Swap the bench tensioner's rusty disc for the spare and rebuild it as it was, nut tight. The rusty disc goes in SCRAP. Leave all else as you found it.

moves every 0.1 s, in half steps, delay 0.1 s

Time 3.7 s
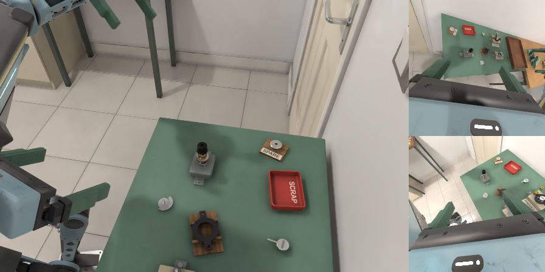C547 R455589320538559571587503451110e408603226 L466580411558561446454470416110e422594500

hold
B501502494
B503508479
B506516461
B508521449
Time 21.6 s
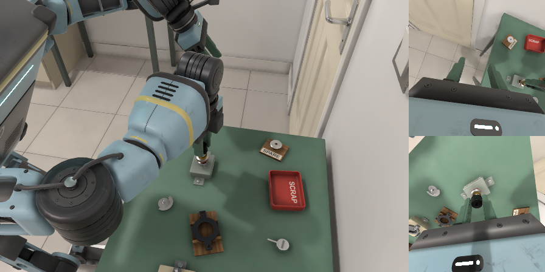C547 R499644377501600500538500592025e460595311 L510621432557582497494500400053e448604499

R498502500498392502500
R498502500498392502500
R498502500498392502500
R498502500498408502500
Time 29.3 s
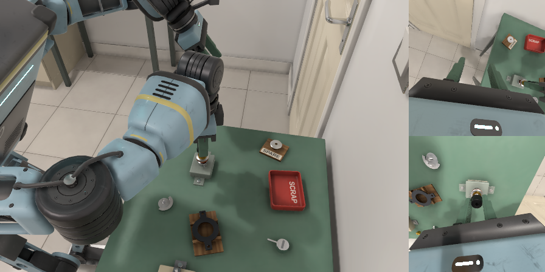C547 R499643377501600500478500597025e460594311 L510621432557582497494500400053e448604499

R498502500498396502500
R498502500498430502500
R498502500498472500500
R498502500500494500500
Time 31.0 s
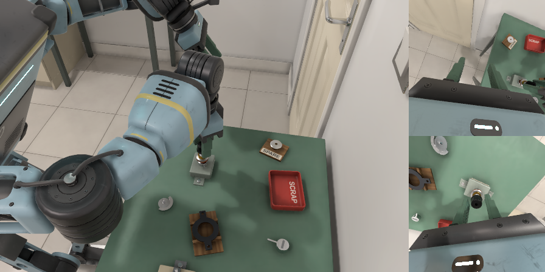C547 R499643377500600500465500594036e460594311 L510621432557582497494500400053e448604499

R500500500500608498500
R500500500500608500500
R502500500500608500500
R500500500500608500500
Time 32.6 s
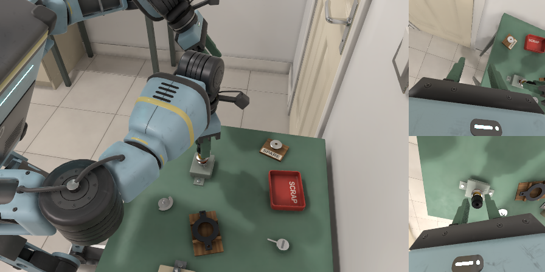C547 R499643377500600500521500402036e460597311 L510621432557582497494500400053e448604499

R500498500498608500500
R500500500498606500500
R500500500500608498500
R500500500500608498500
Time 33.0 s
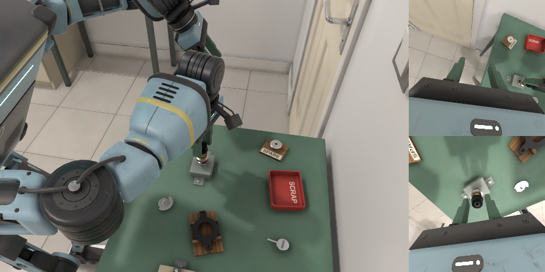C547 R499643377499600500443500418036e460597312 L510621432557582497494500400053e448604499

R500500500500608500500
R500500500500608500500
R500500500500604500500
R500500500500570500500
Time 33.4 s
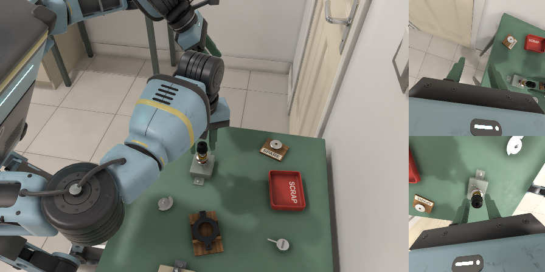C547 R499643377500600500401500486036e459599312 L510621432557582497494500400053e448604499

hold
R500500500500504500500
R500500500500500500464
hold
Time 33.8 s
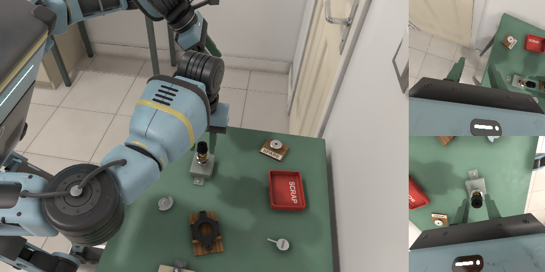C547 R499643377500600500401500517036e459599312 L510621432557582497494500400053e448604499

hold
hold
R500500500500496500500
R500500500500464500500
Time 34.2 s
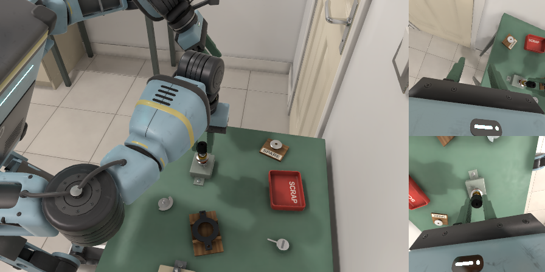C547 R499643377500600500401500517025e459599312 L510621432557582497494500400053e448604499

R500500500500420500500
R500500500500398500500
R500500500500394500500
R500500500500392500500
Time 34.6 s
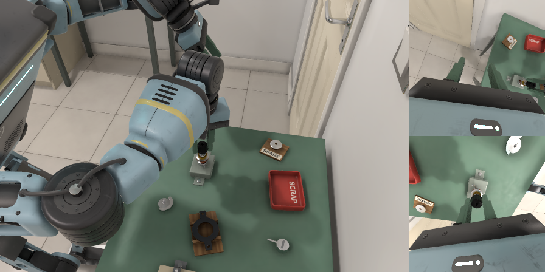C547 R499643377500600500405500468025e459598312 L510621432557582497494500400053e448604499

R500500500500392500500
R502500500500392500500
R502500500500392502500
R502500500500392502500
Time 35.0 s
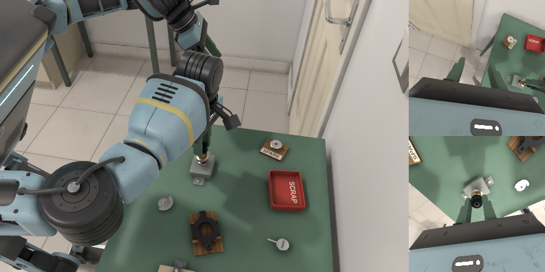C547 R499643377500600500459500409025e460597311 L510621432557582497494500400053e448604499

R502500500500392500500
R502500502500392500500
R502500502500392500500
R502500502500394500500
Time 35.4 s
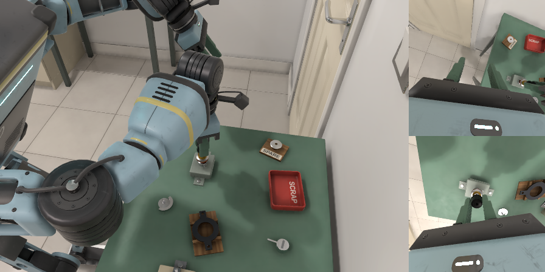C547 R499643377500600500539500408025e460596311 L510621432557582497494500400053e448604499

R500502502500392500500
R500502502500392500500
R500502502500392502500
R500502502500392502500
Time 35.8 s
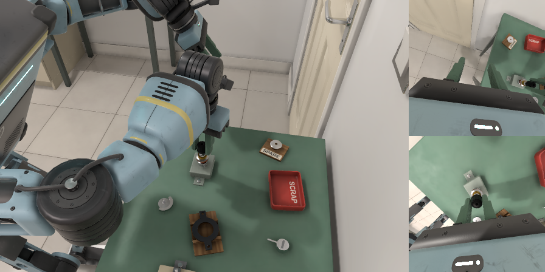C547 R499643377500600500594500465025e460595311 L510621432557582497494500400053e448604499

R500502502500390502500
R500502502500392502500
R498502502500392502500
R498502502500392502500
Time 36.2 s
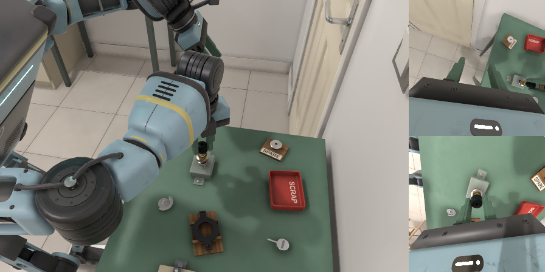C547 R499643377500600500589500545025e460595311 L510621432557582497494500400053e448604499

R498502502498392502500
R498502502498392502500
R498502502500392502500
R498502500500392502500
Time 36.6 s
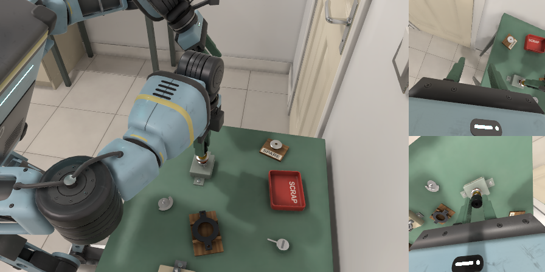C547 R499643377500600500528500596025e460594311 L510621432557582497494500400053e448604499

R498502500498392502500
R498502500498392502500
R498502500498396502500
R498502500498428500500
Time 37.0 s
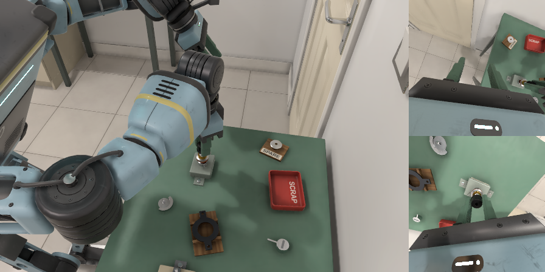C547 R499643377500600500449500586025e460594311 L510621432557582497494500400053e448604499

hold
hold
R498502500500500500500
hold
R498502500498500500511
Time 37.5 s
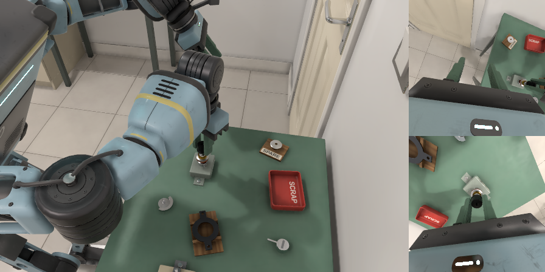C547 R499643377500600500424500565025e460594311 L510622432557582497494500400053e448604499

hold
hold
R502500500500502500500
hold
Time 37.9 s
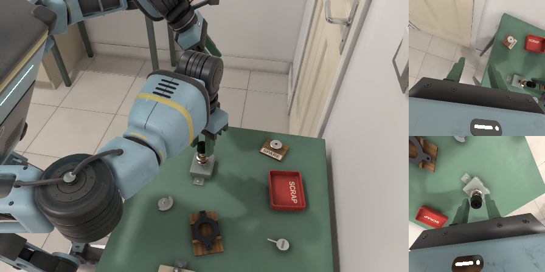C547 R499643377500600500424500565036e460594311 L510621432557582497494500400053e448604499

hold
R500498500500502500500
R500498500500536500500
R500498500500576500500
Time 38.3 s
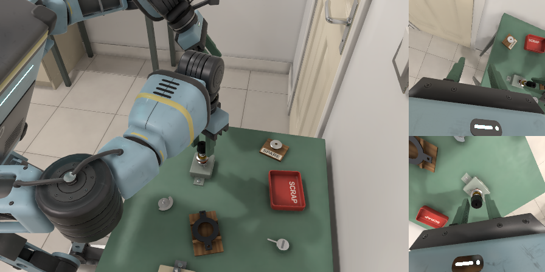C547 R499643377500600500427500569036e460594312 L510621432557582497494500400053e448604499

R500500500500598500500
R500500500500602498500
R500500500500602498500
R500500500500604500500
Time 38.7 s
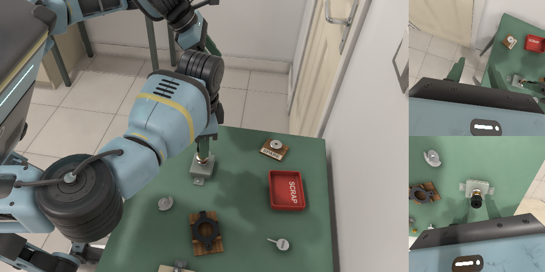C547 R499643377500600500491500600036e460594312 L510621432557582497494500400053e448604499

R500500498500604500500
R500500500500602498500
R500500500500602498500
R500500500500602500500
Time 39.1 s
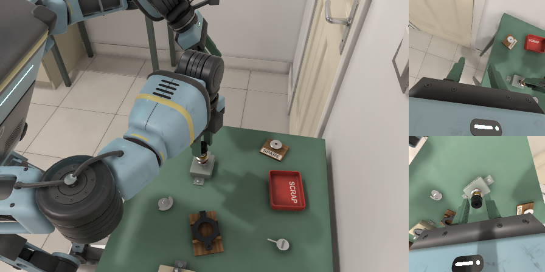C547 R499643377500600500565500576036e460594311 L510621432557582497494500400053e448604499

R500500500500602500500
R500500500500604500500
R500500500500604498500
R500500500500600498500
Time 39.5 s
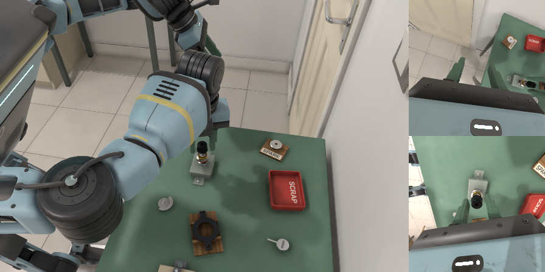C547 R499643377500600500600500508036e460595312 L510621432557582497494500400053e448604499

R500500500500568500500
hold
R500500500500504500500
R498500500500500500464
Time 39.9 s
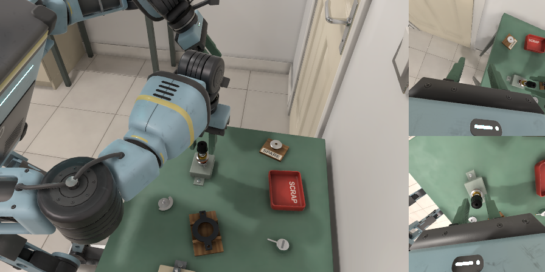C547 R499643377500600500595500468036e460595312 L510621432557582497494500400053e448604499

hold
R500500500
hold
R500500500500496500500
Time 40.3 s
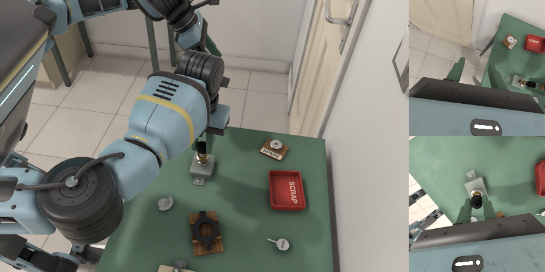C547 R499643377500600500595500468025e460595311 L510622432557582497494500400053e448604499

R500500500500464500500
R500500500500424500500
R500500500500404500500
R500500500500398502500
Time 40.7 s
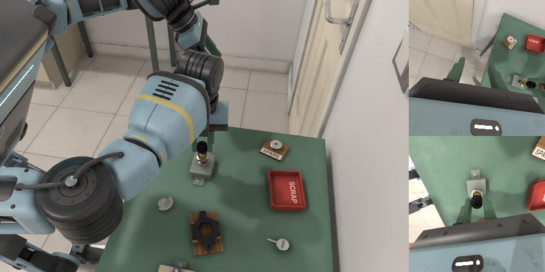C547 R499643377500600500600500506025e460595311 L510621432557582497494500400053e448604499

R500500500500396502500
R500500500500396502500
R500500500500398502500
R500500500500398502500
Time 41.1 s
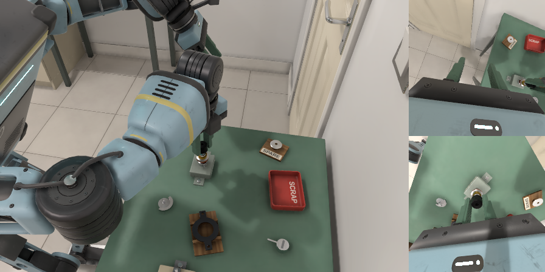C547 R499643377501600500566500575025e460594311 L510621432557582497494500400053e448604499

R500500500500396502500
R500500500498396502500
R500502500498398502500
R500502500498396502500
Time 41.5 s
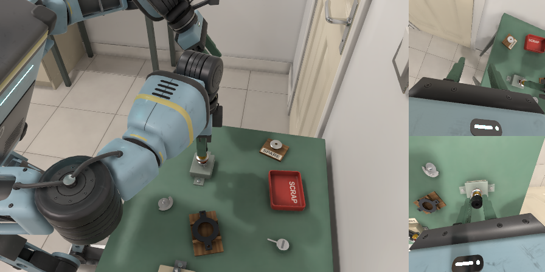C547 R499643377500600500494500600025e460594311 L510621432557582497494500400053e448604499

R500502502498396502500
R500502502498400502500
R500502500500432500500
R500502500502474500500
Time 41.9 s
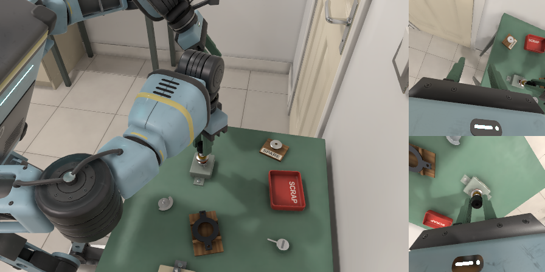C547 R499643377500600500428500570025e460594312 L510621432557582497494500400053e448604499

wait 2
R500500500
R500498500
R500494500
R500492502
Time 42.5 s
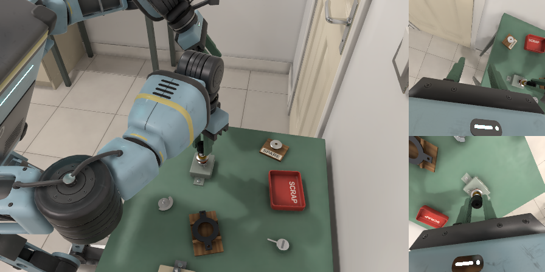C547 R499643377500600500425500566025e460594311 L510622432557582497494500400053e448604499

R500494502
hold
R500498500
hold
hold
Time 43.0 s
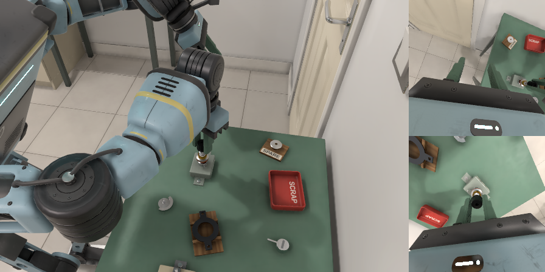C547 R499642377500600500425500566025e460593311 L510621432557582497494500400053e448604499

R500486500
R500472500498504500500
R498474498498516500500
R493484497500528500500
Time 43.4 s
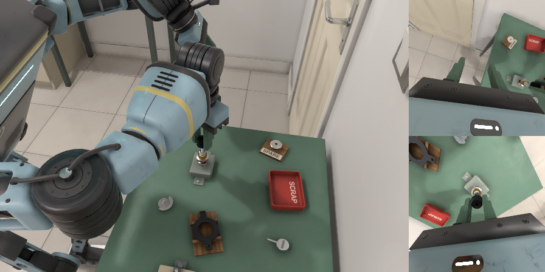C547 R499638377500600500427500568025e460591312 L510621432557582497494500400053e448604499

R493492497500534500500
R493494497500534500500
R491496498500534500500
R493498497500536500500
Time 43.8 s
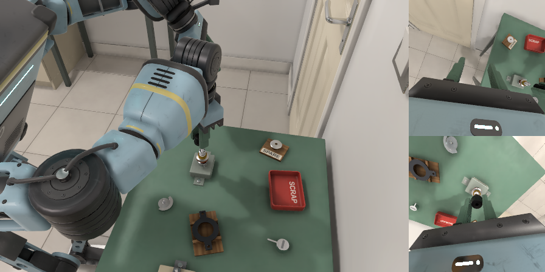C547 R498636377500600500446500584025e460590311 L510622432557582497494500400053e448604499

R493500497500538500500
R491500498500544500500
R487502497500566500500
R482502493500588500500
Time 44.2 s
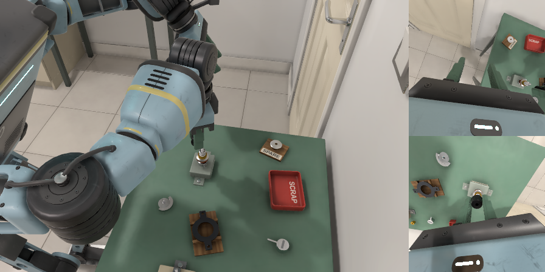C547 R496636376500600500477500597025e459590309 L510622432557582497494500400053e448604499

R478502494500600500500
R478502494500604500500
R478502494500604500500
R478502494500604500500
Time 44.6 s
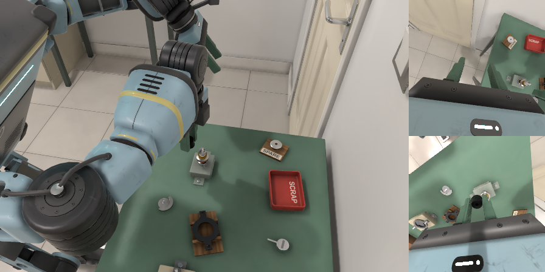C547 R491636375500600500550500587025e459591306 L510621432557582497494500400053e448604499

R480502492500606500500
R480502492500602500500
R483502495498582500500
R489502498498560500500
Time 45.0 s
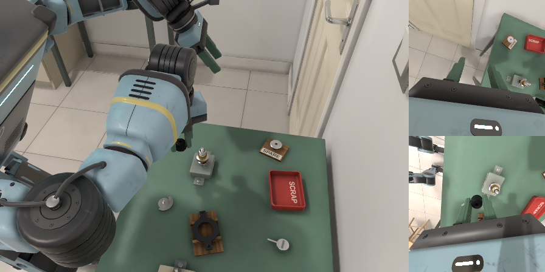C547 R487637373500600500596500528025e459591302 L510621432557582497494500400053e448604499

R491502498500546500500
R493502497500538498500
R493500497500536498500
R493500497500534500500
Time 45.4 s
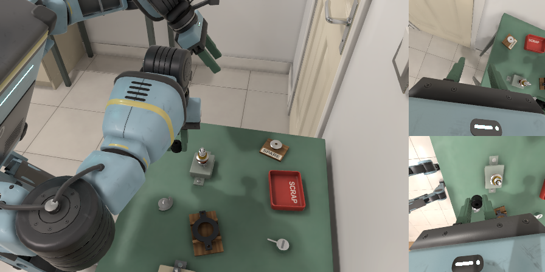C547 R485637373500600500600500494025e459592301 L510621432557582497494500400053e448604499

R493502497500534500500
R491502498500534500500
R492502500500536500500
R494502499500536500500
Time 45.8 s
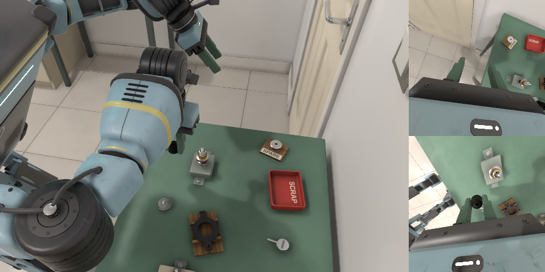C547 R483638372500600500595500467025e458592300 L510621432557582497494500400053e448604499

R493504497500534500500
R493504497500534500500
R491506498500536500500
R491506498500536500500
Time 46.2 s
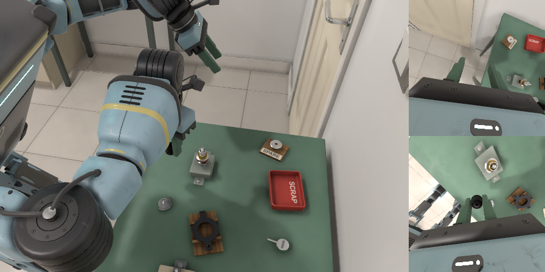C547 R482638372500600500582500443025e458593299 L510621432557582497494500400053e448604499

R493506497500534500500
R491508498500534500500
R491512498500534500500
R491516498500534500500
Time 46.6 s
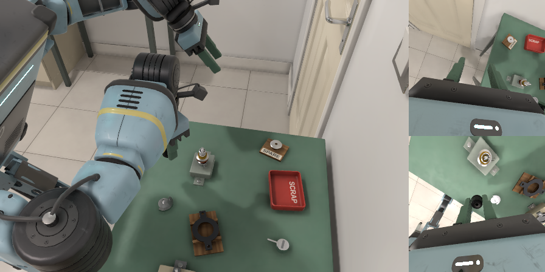C547 R480640371500600500564500423025e458594298 L510621432557582497494500400053e448604499

R491526498500530500500
R491538498500524500500
R491554498500514500500e496524493
R491568498e497528495
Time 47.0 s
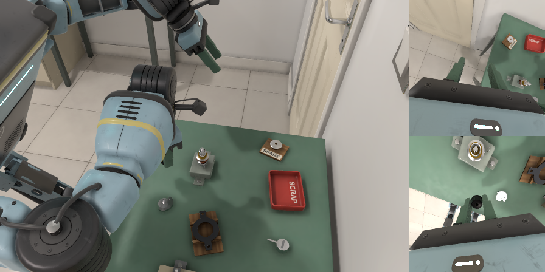C547 R478647371500600500547500412025e458597297 L510621432557582497494500400053e448604499

R493562497
R495548497
R498526500
hold
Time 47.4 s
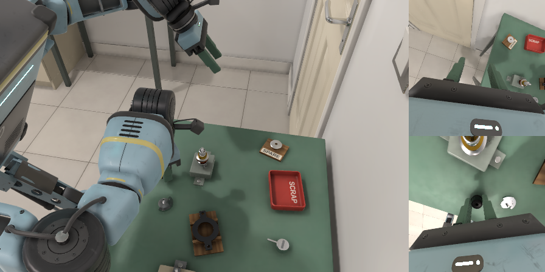C547 R477659370500600500546500411025e457603296 L510621432557582497494500400053e448604499

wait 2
R500500498
R500504498
R500508500
R500510500
